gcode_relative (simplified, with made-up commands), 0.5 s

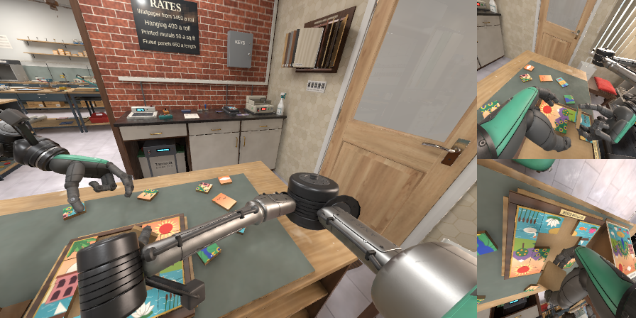R 425 76 130, 94 -10 -34, -21 61 -77, 52, tips 15 14 124, 23 80 125, 7 80 125, -10 41 58, -21 41 52. L 519 141 199, -72 -30 -62, -46 88 12, 74, tips 15 -3 124, 24 -91 125, 6 -91 125, -10 -40 66, -21 -39 60. Base. Camera 148 -34 466, 82 -34 -47, -36 -93 5

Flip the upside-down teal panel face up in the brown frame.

T1 G91 G1 X29.9 Y27.7 Z20.0 A-20.2 B-36.8 C20.4 S36.9
T2 G91 G1 X0.0 Y0.0 Z0.0 A0.0 B0.0 C0.0 S73.7
